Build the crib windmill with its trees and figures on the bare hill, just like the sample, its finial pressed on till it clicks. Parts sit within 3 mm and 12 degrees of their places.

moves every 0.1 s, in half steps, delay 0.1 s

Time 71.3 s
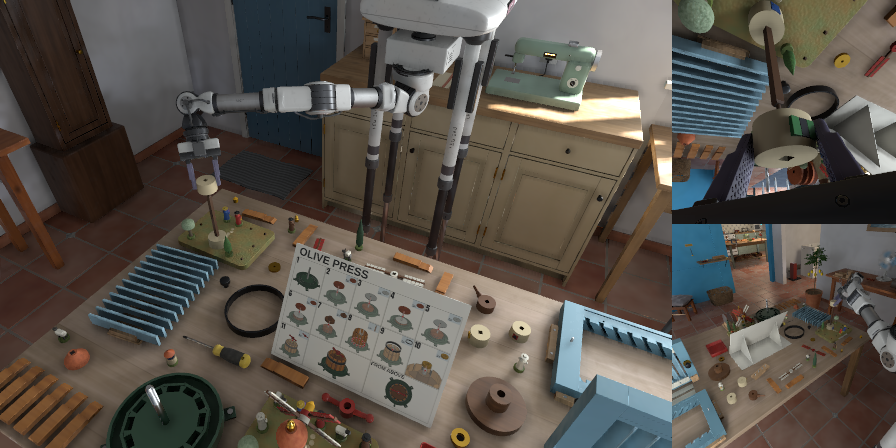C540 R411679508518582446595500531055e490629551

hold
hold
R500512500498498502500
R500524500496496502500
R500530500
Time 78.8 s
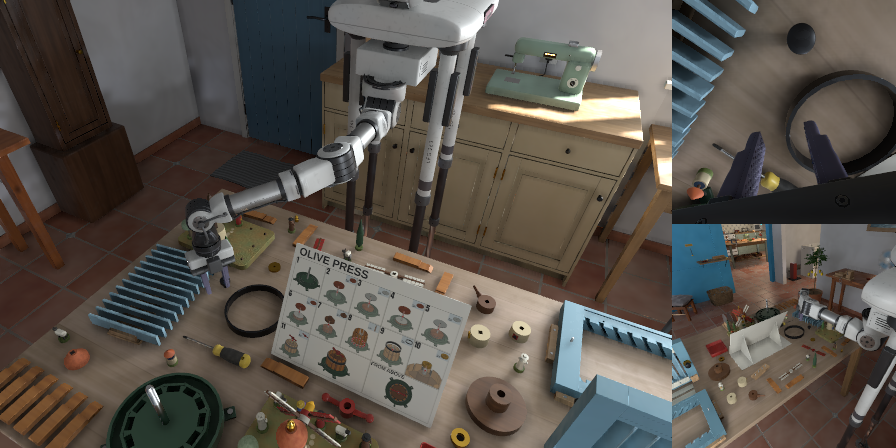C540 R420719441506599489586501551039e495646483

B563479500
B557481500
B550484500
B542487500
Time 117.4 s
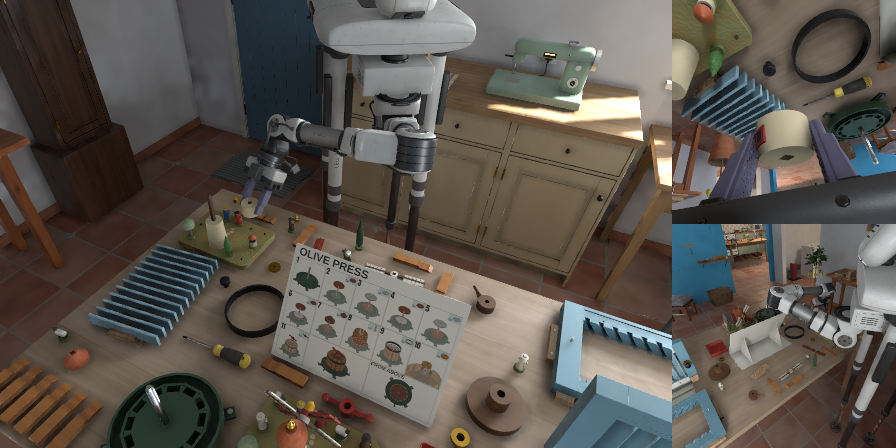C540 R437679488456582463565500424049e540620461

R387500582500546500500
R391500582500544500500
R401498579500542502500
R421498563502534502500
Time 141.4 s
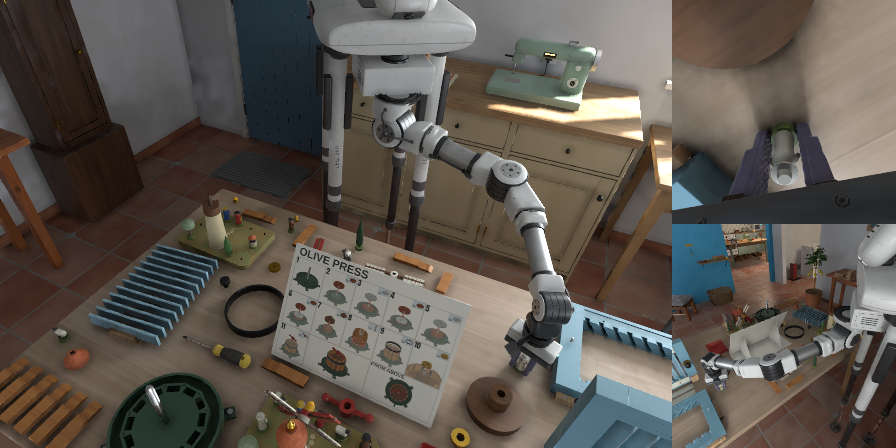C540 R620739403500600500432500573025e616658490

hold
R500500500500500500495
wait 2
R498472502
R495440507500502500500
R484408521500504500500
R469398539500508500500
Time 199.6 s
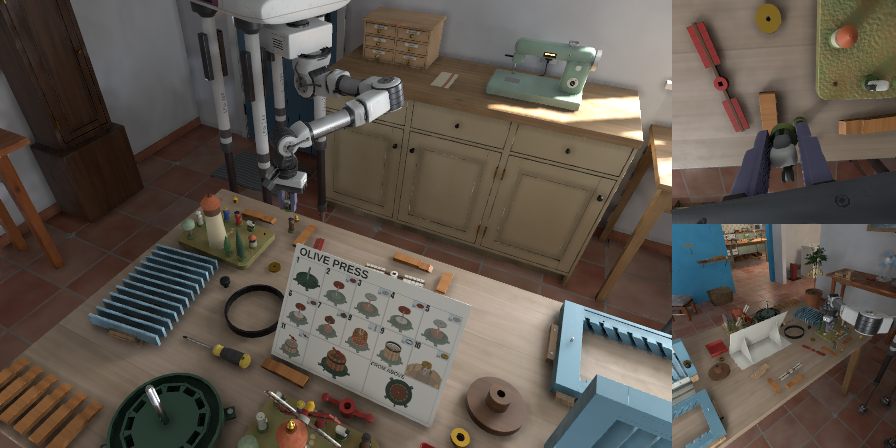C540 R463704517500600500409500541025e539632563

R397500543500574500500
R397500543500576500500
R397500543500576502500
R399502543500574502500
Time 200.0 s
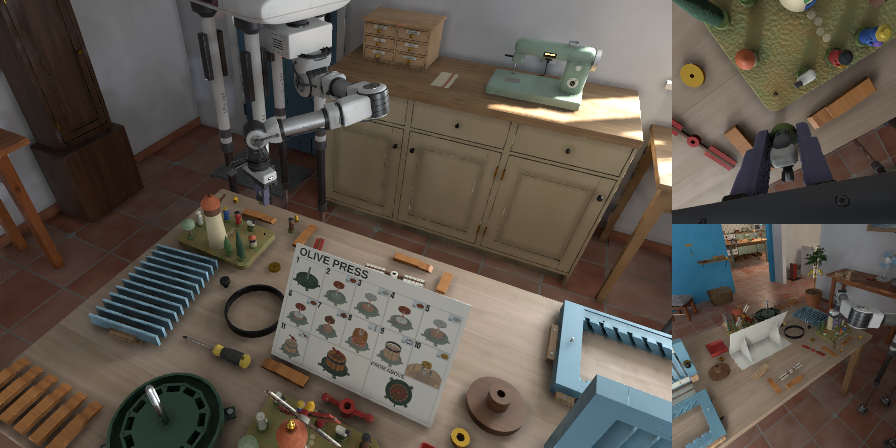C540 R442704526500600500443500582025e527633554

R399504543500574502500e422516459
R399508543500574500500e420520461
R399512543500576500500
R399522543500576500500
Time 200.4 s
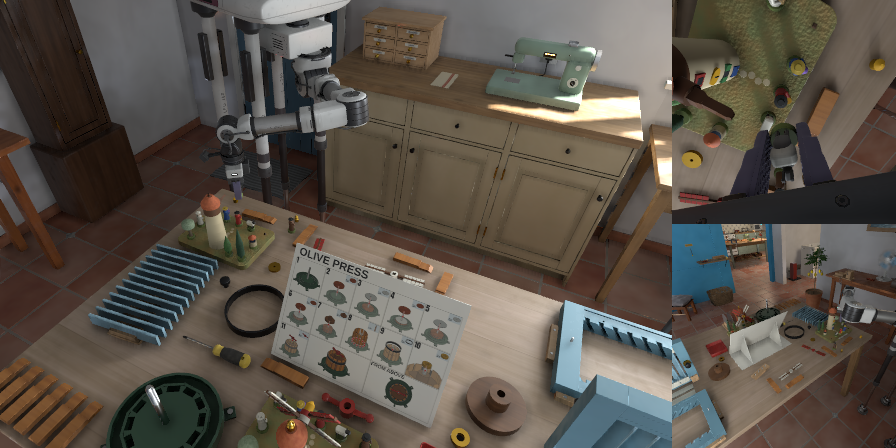C540 R421706535500600500492500600025e510637546

R399532543500574502500
R409550538500566502500
R425564533500556502500
R452568520500536500500
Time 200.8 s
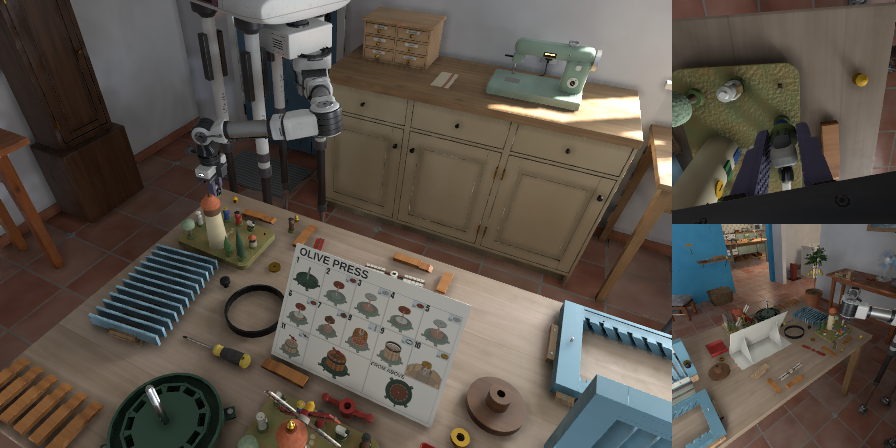C540 R403715542500600501538499592025e492643542

R475558510500518502500
R492534503
hold
hold
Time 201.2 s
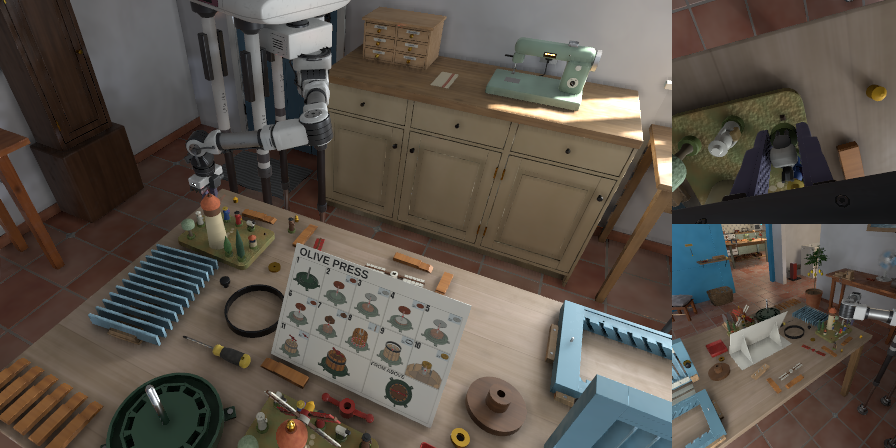C540 R400723544500600501545500589025e488648541

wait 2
R500520498
R500542498
R500550498498498500500
R500544498498498500500
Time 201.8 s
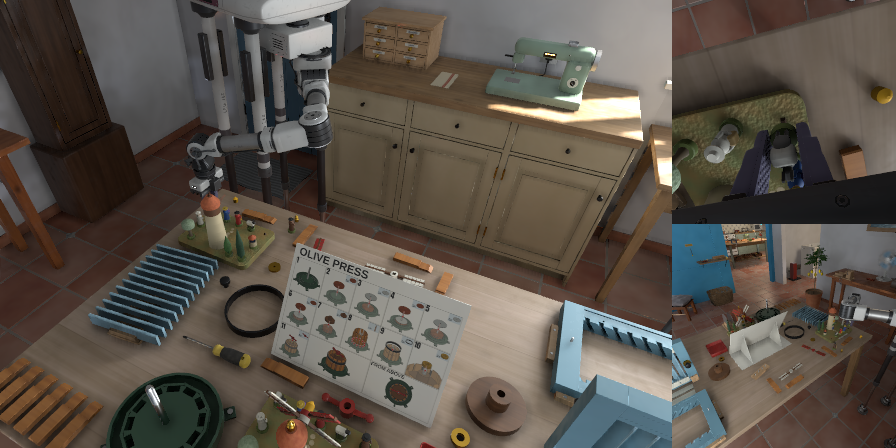C540 R400728544500600501545499589025e488651541

R500532500
R500524500
R500512498
hold
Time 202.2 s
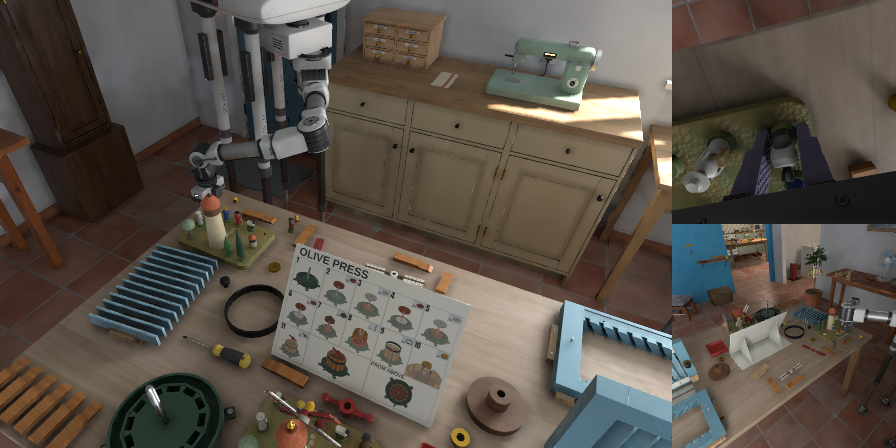C540 R399734544500600500545500590025e487653541

hold
R502504500500500500510
R502504500500500500508
hold
hold
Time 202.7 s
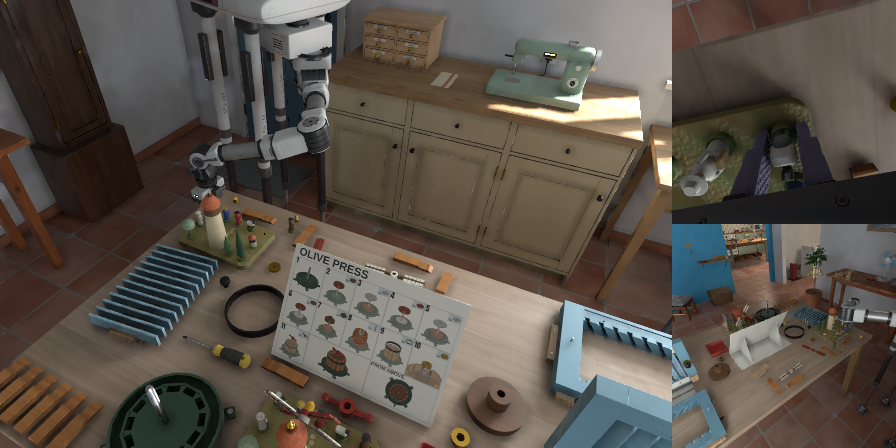C540 R400735544500600500545500590035e487653541

hold
hold
hold
hold
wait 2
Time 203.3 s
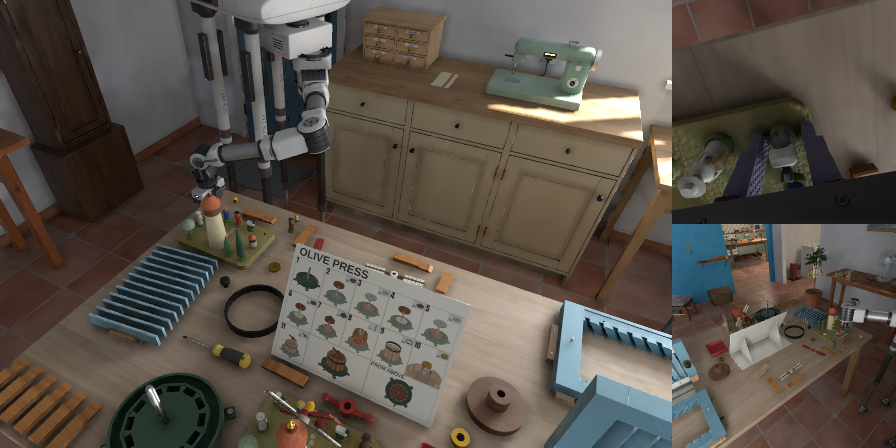C540 R400735544500600500545500589033e487653541

hold
R500478500
R500452500500500500503
R500430500
R500424500
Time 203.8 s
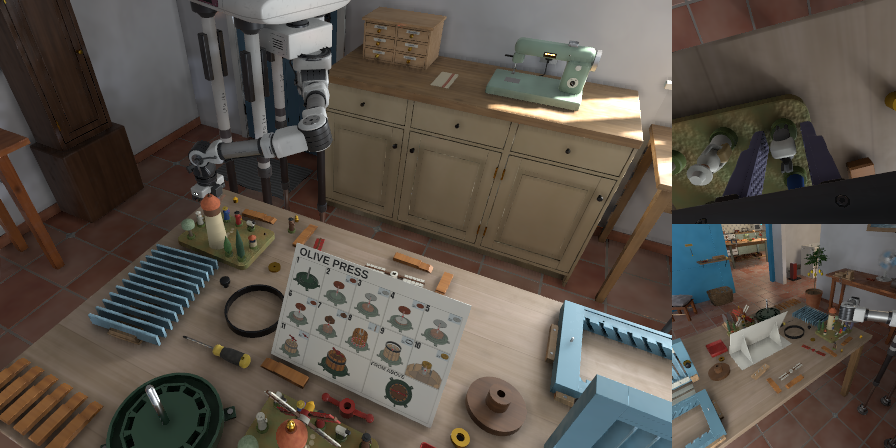C540 R400729543499600500545500590033e488649541

R502428500
R508440499
R536458499
R570472498
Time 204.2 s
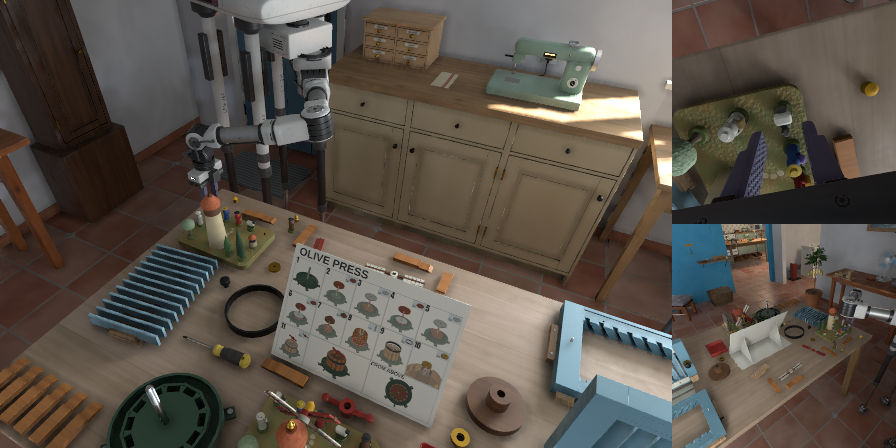C540 R401715543499600500545500590036e492642542

R604484495
R622488495500498500500
R632494496
R634496494
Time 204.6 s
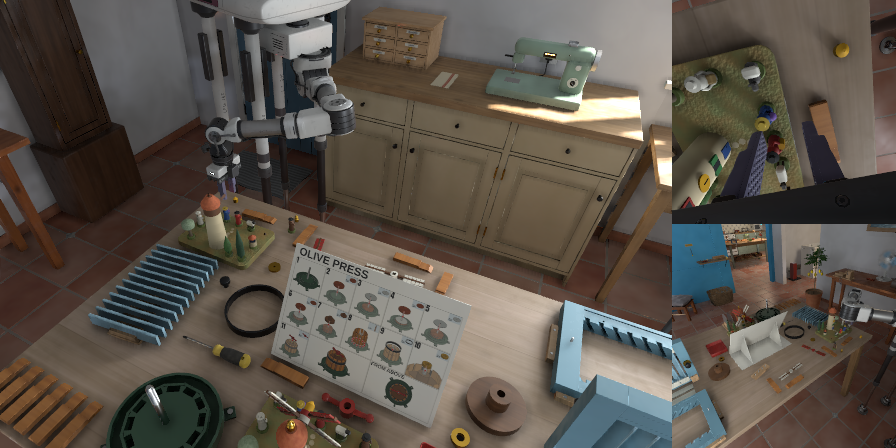C540 R422712543499600500544501590036e515639548

R636500494500498498500
R636500492
R633500488e612500583
R631500483
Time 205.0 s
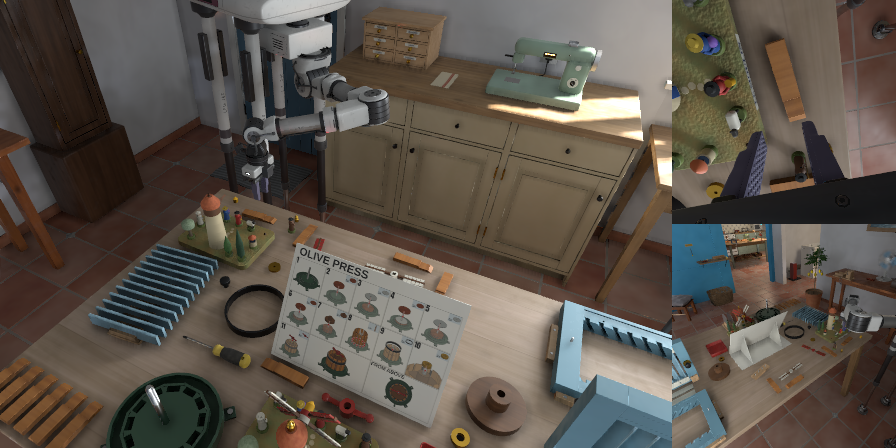C540 R450711542500600500543501590036e540638563

R630500475500498500500
R630500467
R629500457
R624502451502498498500
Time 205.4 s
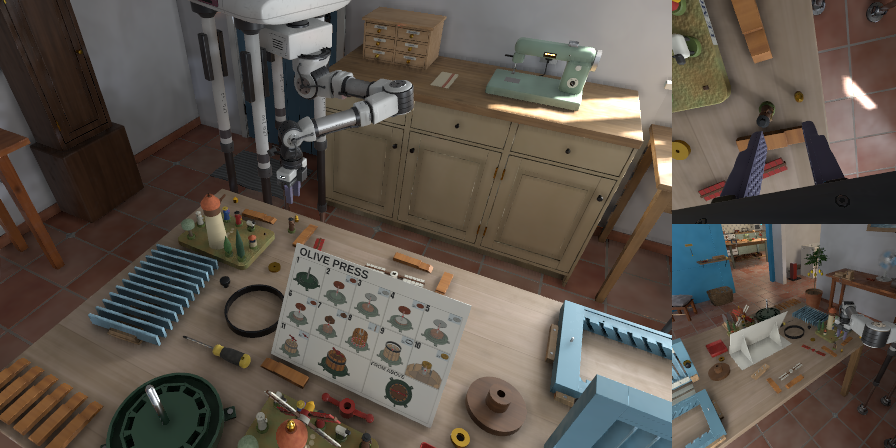C540 R476711536499600500542501591036e556638581

R622502443
R617500436500498498500
R614500428498498500500
R610500422
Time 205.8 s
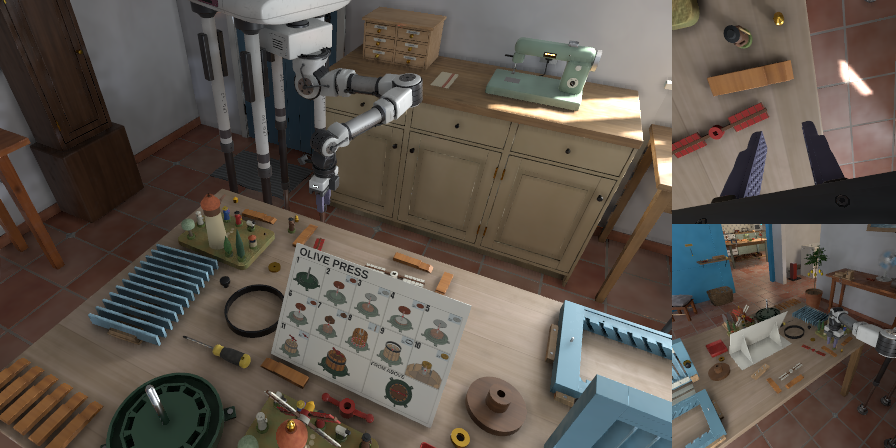C540 R501711524500600500541500591036e562638590

R603500417500498500500
R599500411500498498500
R596504407
R594508405498498498500
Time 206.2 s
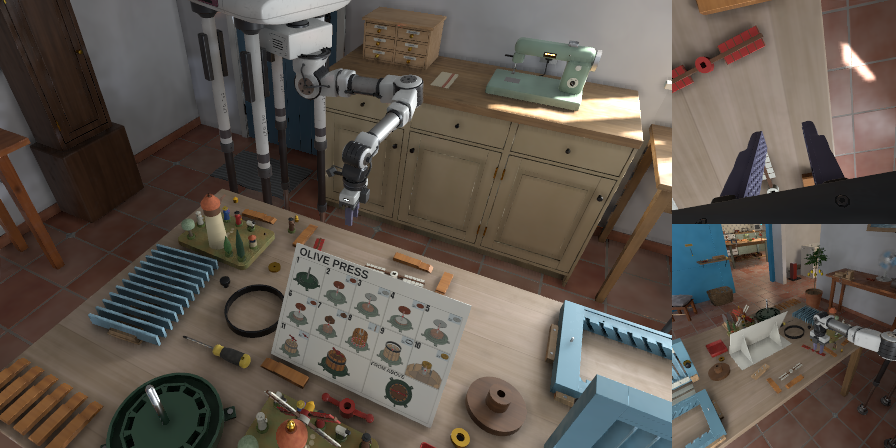C540 R522711507500600501540500592036e560641587

R594516405
R592526408
R585546414500498500500
R572562425
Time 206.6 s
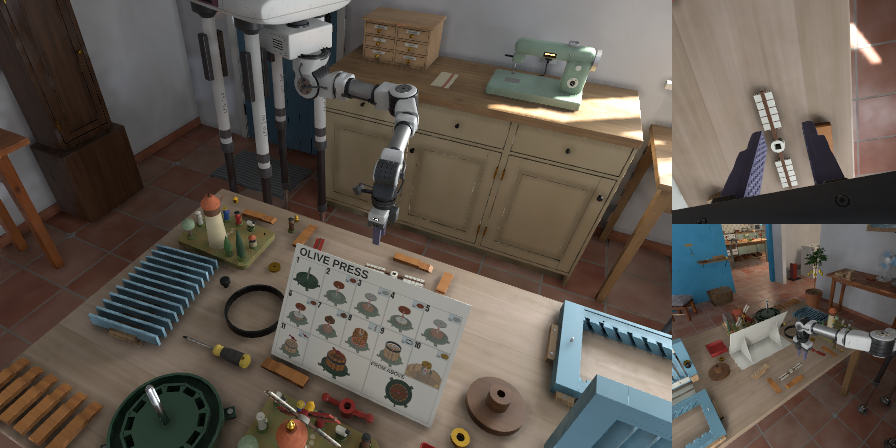C540 R544717487499600501539500592036e553647576

R546568450
R522560474
R505538490
hold
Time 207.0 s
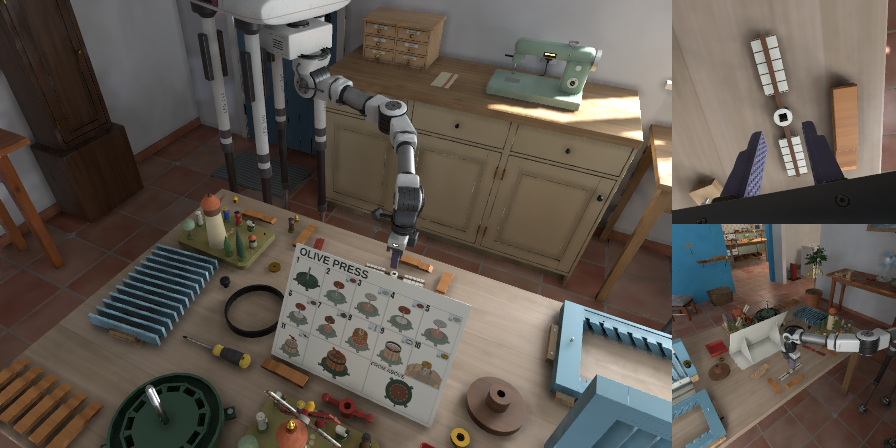C540 R550727480499600501539500592036e547654569

R498500498498500498500
hold
hold
hold
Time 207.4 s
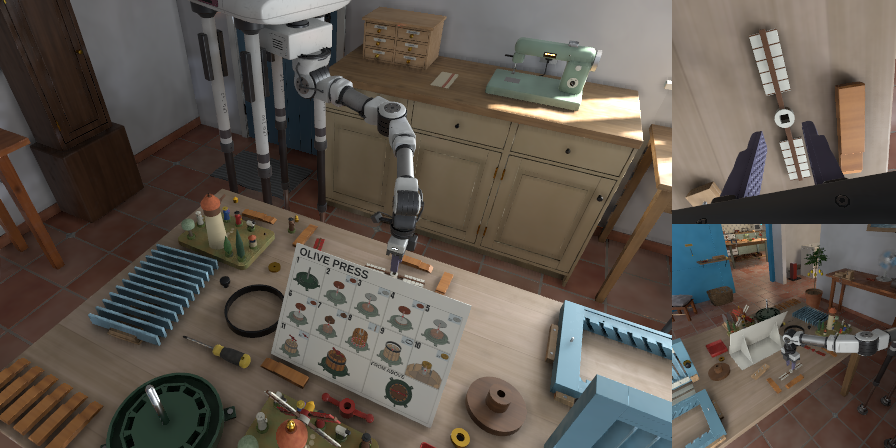C540 R550728480500600500539500592036e547654569

R498526502
R498548502
R498558502
R500546500
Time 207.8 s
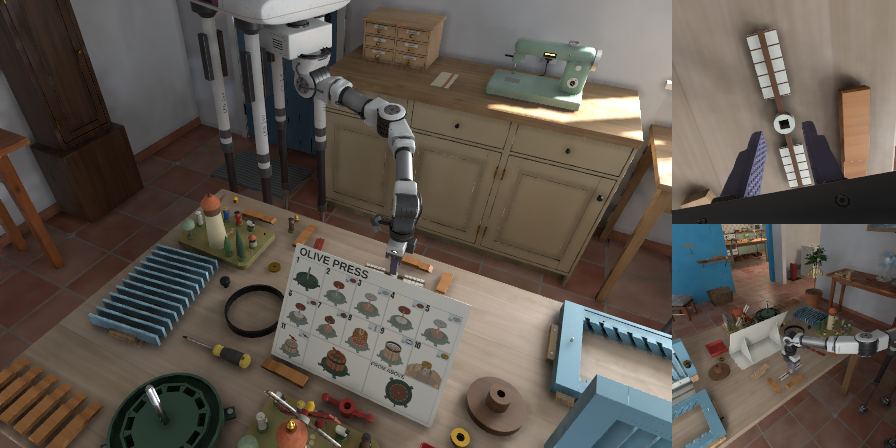C540 R550734480500600500539500592036e547658569

R500526502
hold
R498500500
R500500498500498500482
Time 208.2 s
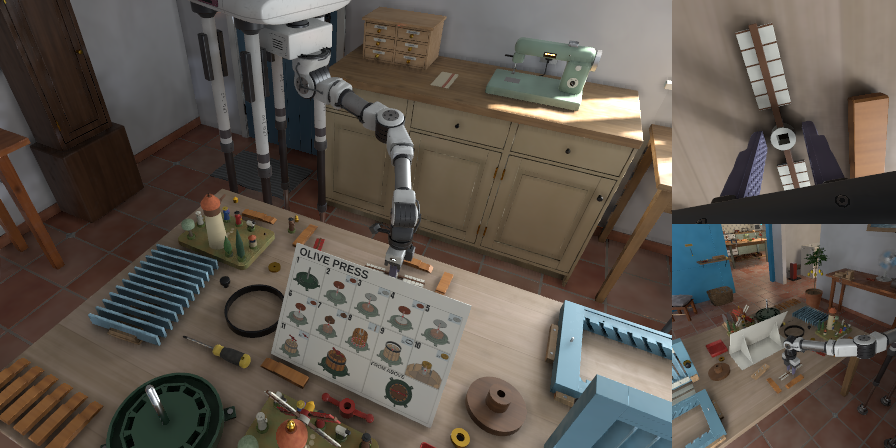C540 R550739481500600500539500592036e546660569

hold
R500500500
hold
hold
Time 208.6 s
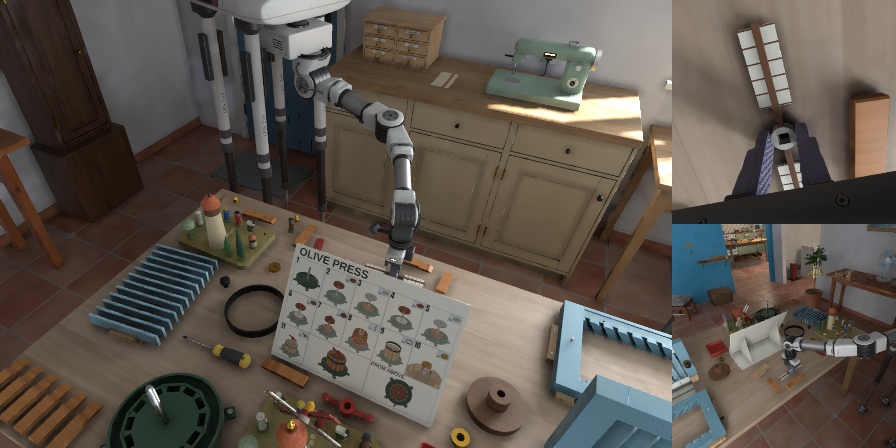C540 R550739481500600500538500593022e546660569

hold
R500500500500500500495
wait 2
R500470500
R500438500
R501400506500500502500
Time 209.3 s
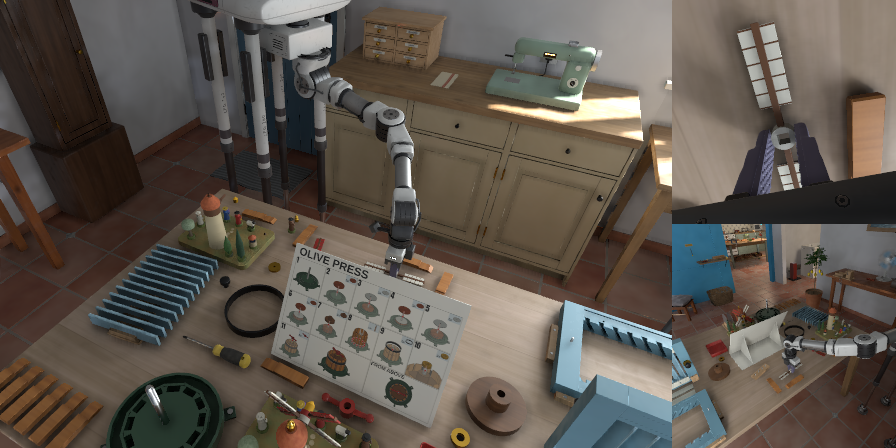C540 R550731481500600500538500593022e547657569

R501382514499500506500
R504372528495498510500
R506376542493496517500
R507386562490492525500
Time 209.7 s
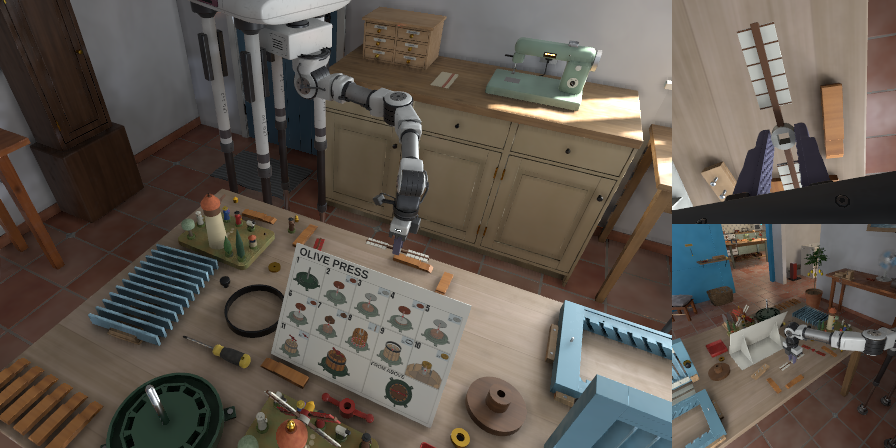C540 R550709486494600497536505593022e555645578

R509400580487490533500
R513420599483488540500
R514438611480488544500
R514460619476486546500
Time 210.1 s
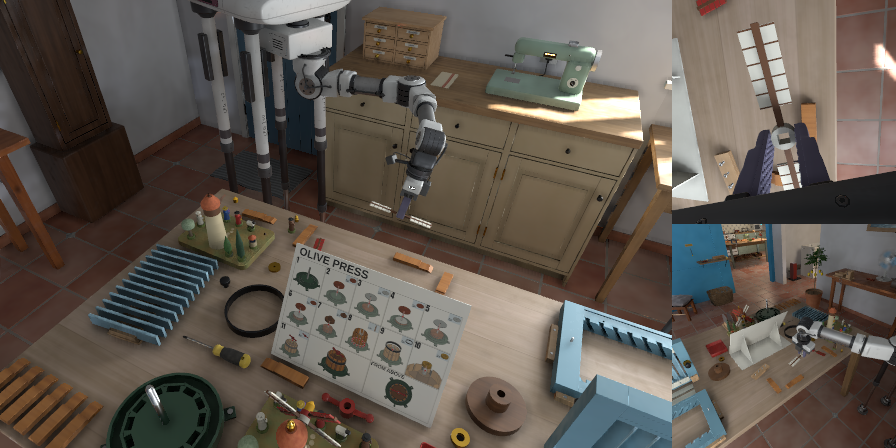C540 R552692504471594484525524594022e568643604

R515474623474484546500
R517484625472484547500
R517488625470486547500
R519490625468486547500
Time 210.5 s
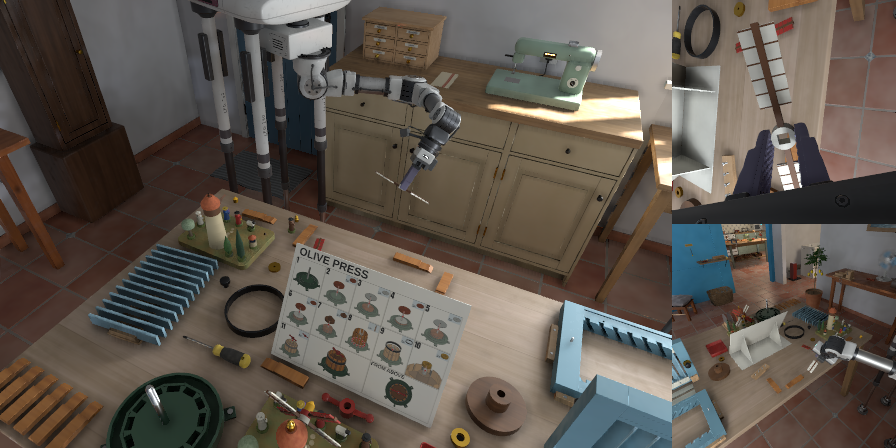C540 R555688529446576462504547588022e571660639

R521490625468486547500
R521490625468486545500
R521490625466486543500
R521490621465486539500
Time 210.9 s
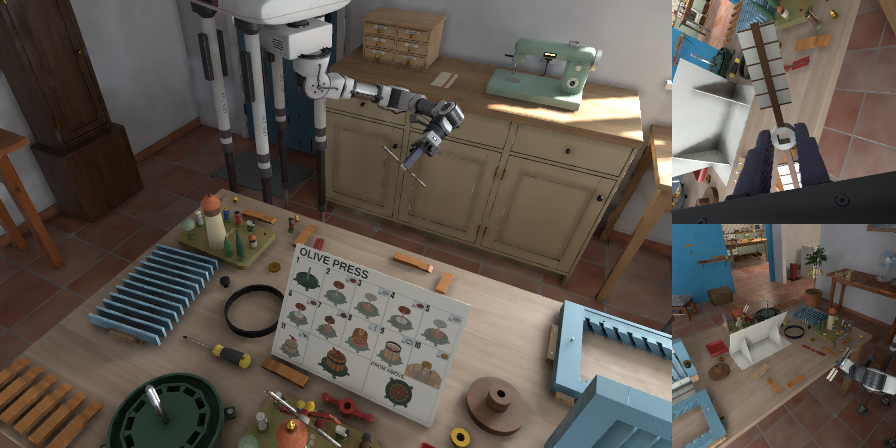C540 R559685554433546442479563575022e559682666

R522490611467486537500
R518492587474490528500
R513496561482494520500e450540530
R507500532489498511500
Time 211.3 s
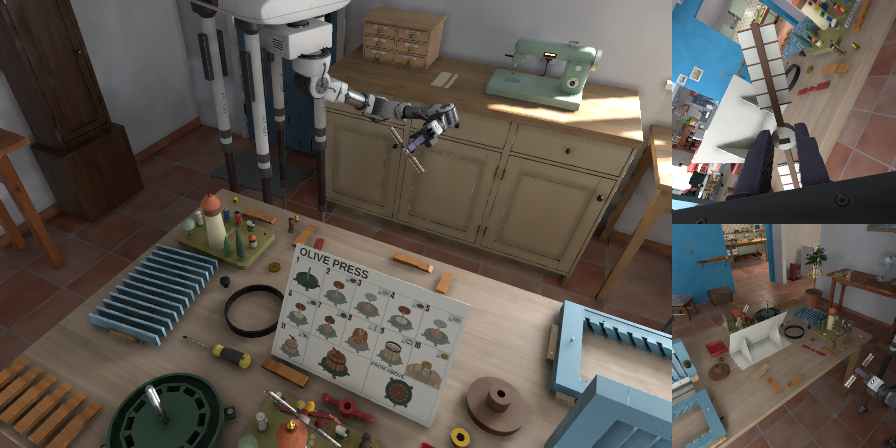C540 R563683572431520430460570560022e544696677

hold
hold
R500500500
hold
B498499501
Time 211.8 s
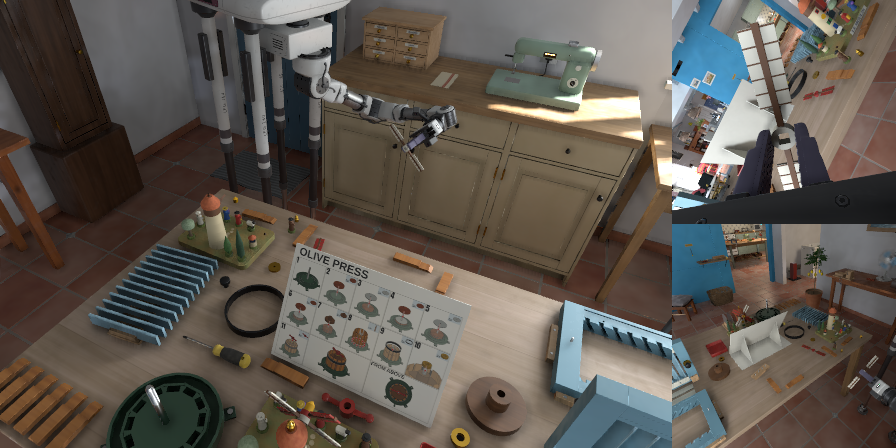C540 R563683574431517430458570558022e543697678

B492495504
B484490509
B474484514
B466478518
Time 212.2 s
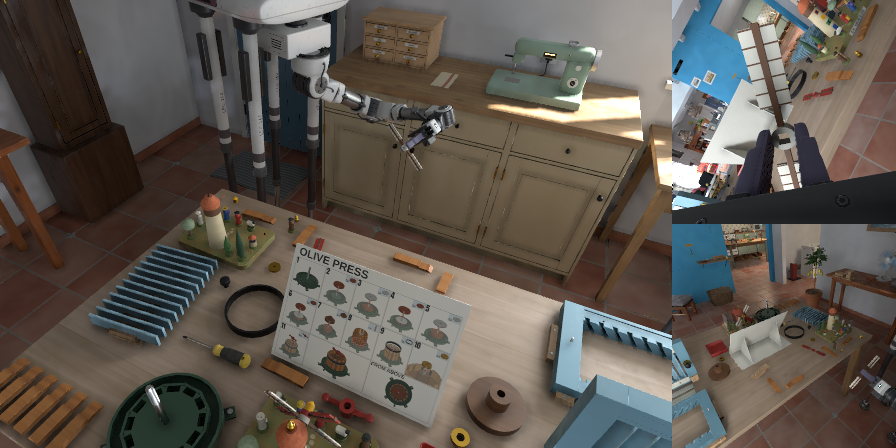C540 R560684577432517429457570558022e536697681

B458473521
B452469525
B447466528
B444463530
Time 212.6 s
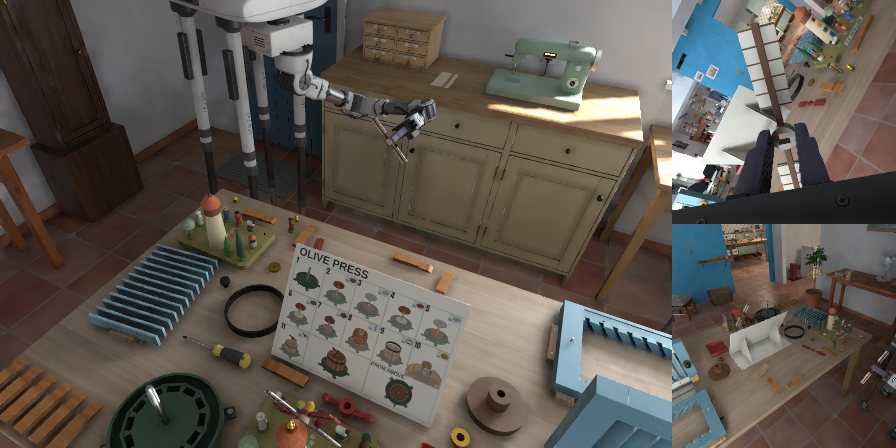C540 R545684589436517425454570555022e514697692

B441461532
B439460533
B439460533
B440461532
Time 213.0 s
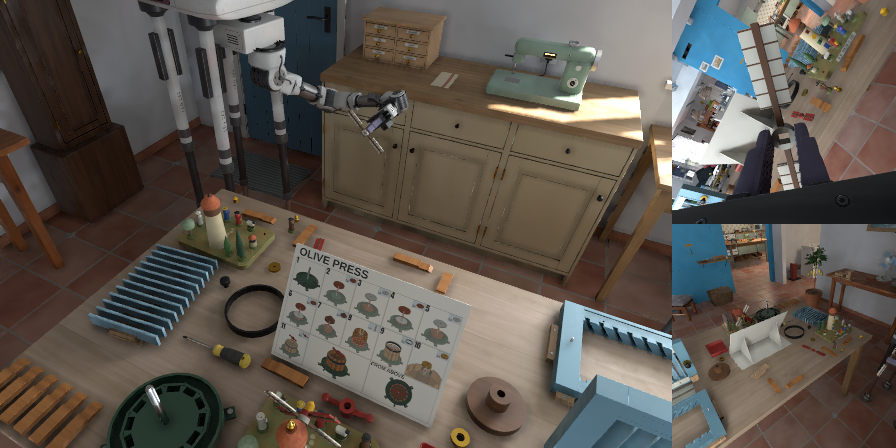C540 R524683604444517419449570550022e483697704

B443463531
B446465529
B451468526
B457472522
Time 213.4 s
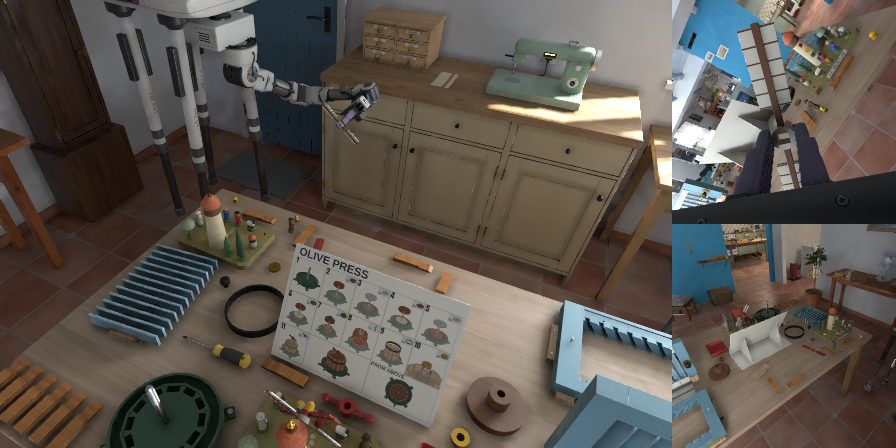C540 R503683617451517415445570546022e454697713

B465478518
B473483514
B482488510
B490494506
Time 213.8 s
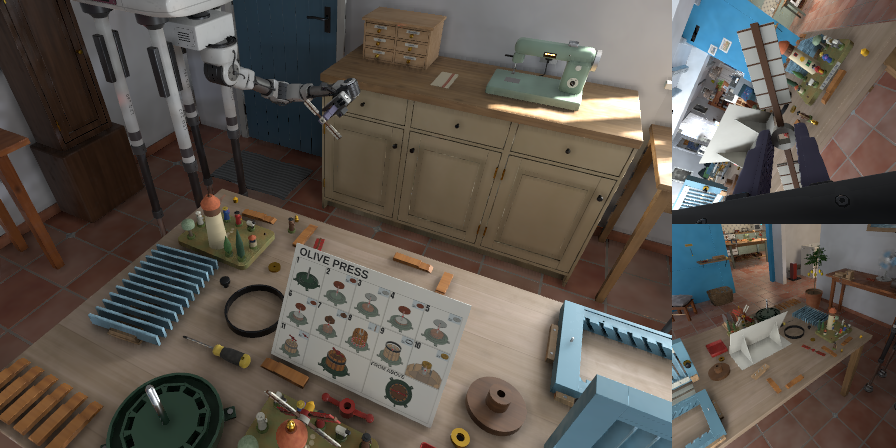C540 R490683623455517412443570543022e438697716

B497497502
B500497500
B500493500
B498488500
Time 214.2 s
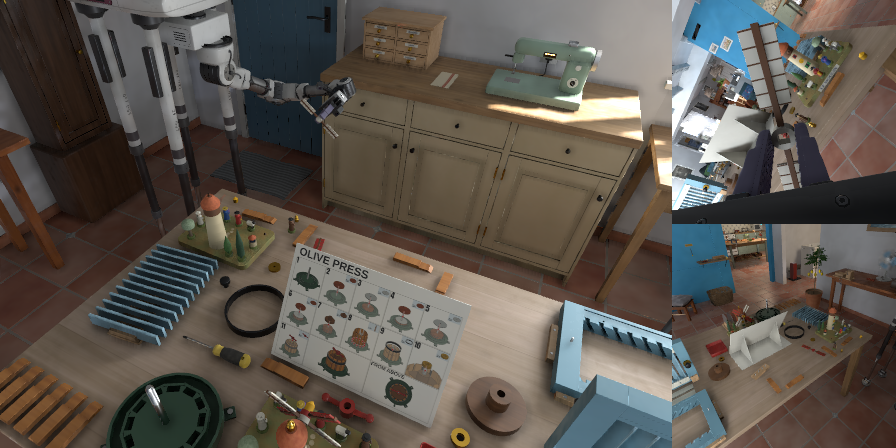C540 R488684623456517412442570543022e437697715

B497483500
B497480500
B497477500
B496473500
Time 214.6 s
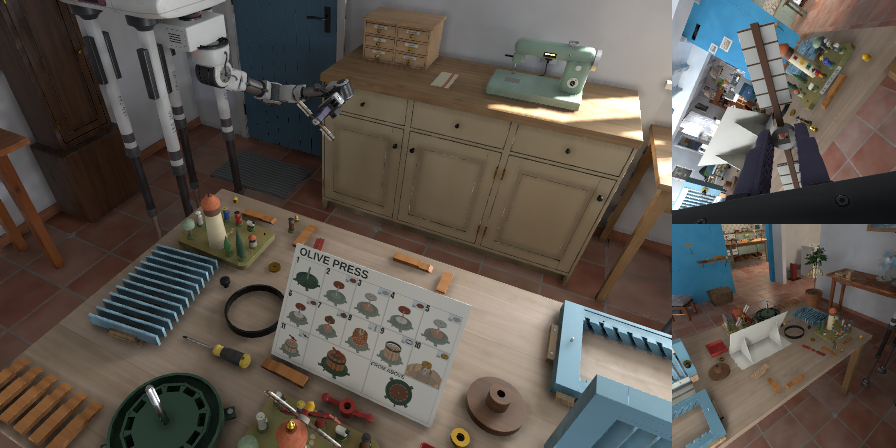C540 R484683618456517412443570543022e433697709

B495469500
B495466500
B495464500
B495462500
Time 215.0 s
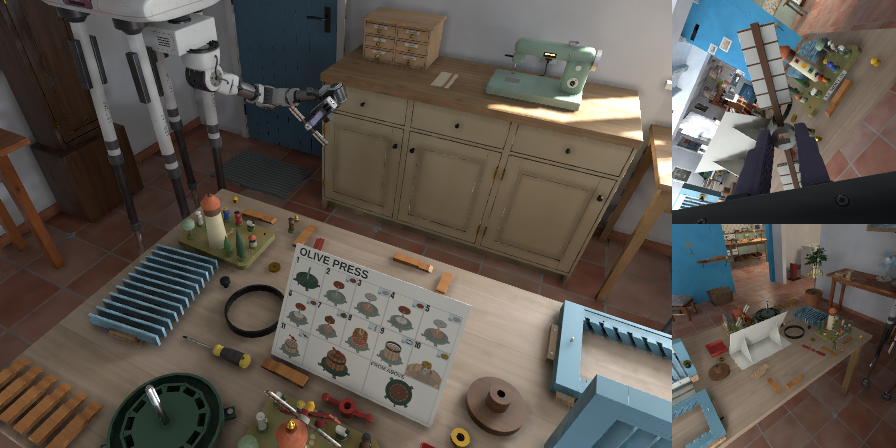C540 R477683607456517412443570543022e425697698

B495460500
B494457500
B494455500
B494454500
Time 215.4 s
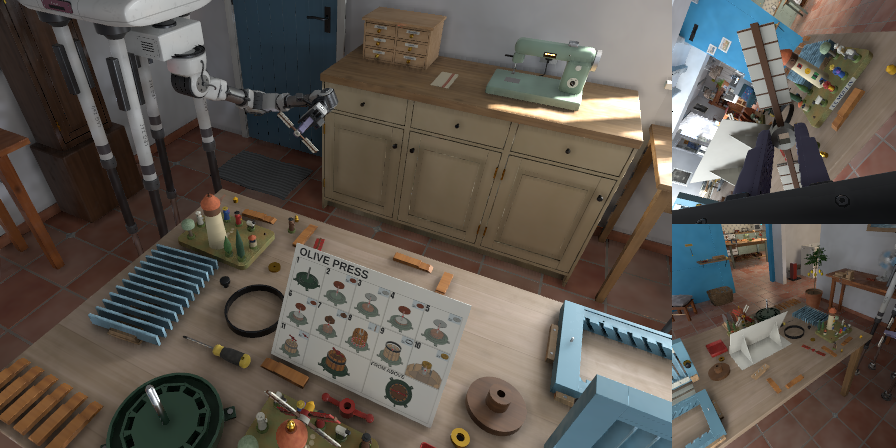C540 R467684593456517412443570543022e415697684

B494453500
B494453500
B493452501
B493452501
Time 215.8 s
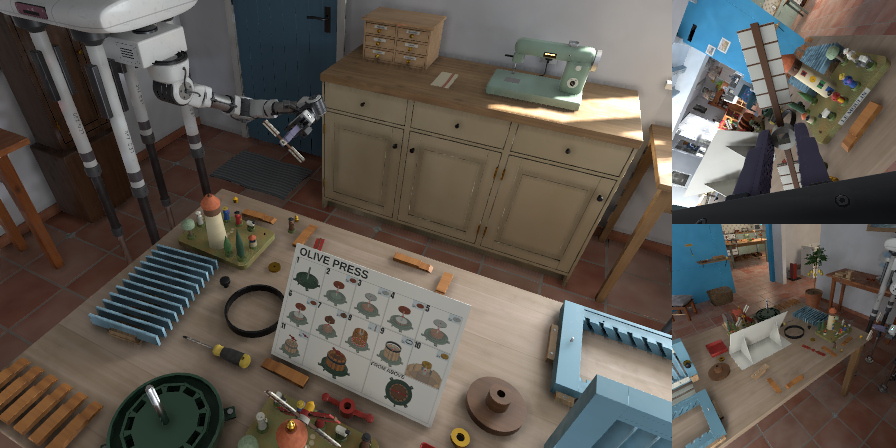C540 R456683577456517412443570543022e404697668

B494452500
B494454500
B494455500
B494456500
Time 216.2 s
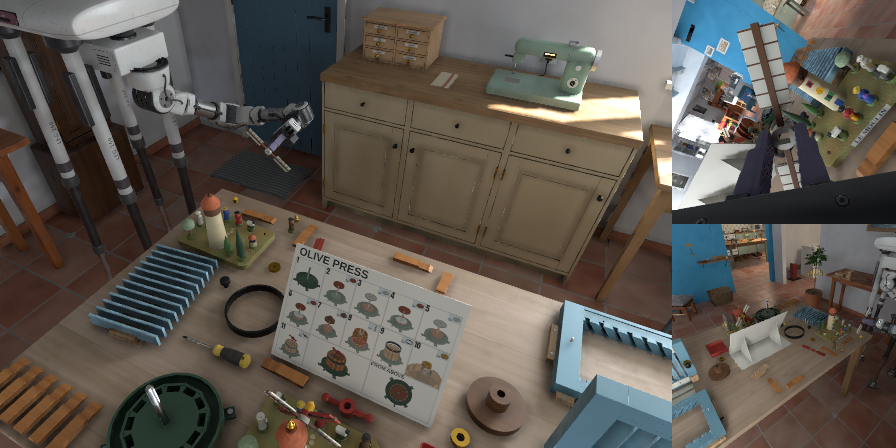C540 R445684561456517412442570543022e393697652

B494457500
B494460500
B495462500
B496465500
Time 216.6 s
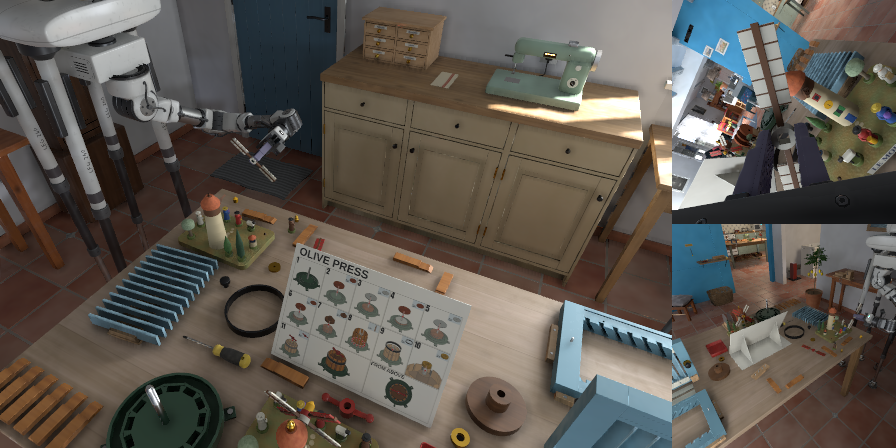C540 R434683546456517412443570543022e384697638

B496467500
B496471500
B496474500
B497478500
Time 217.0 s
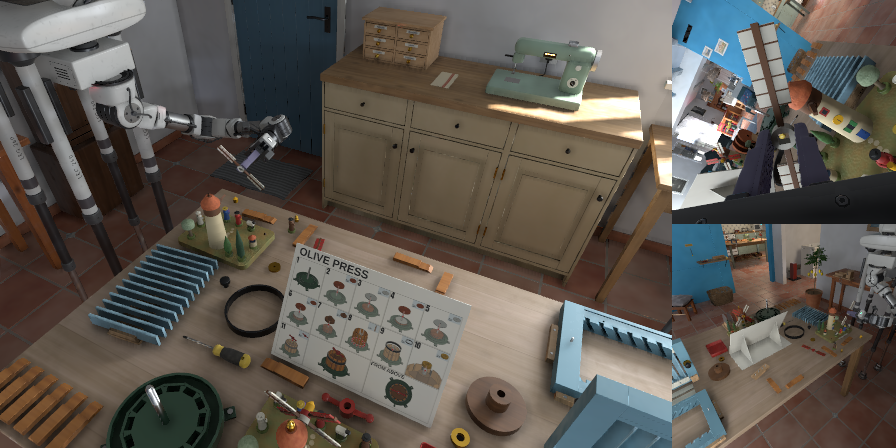C540 R427683535456517412443570543022e377697628

B497481500
B498485500
B499489500
B499493500
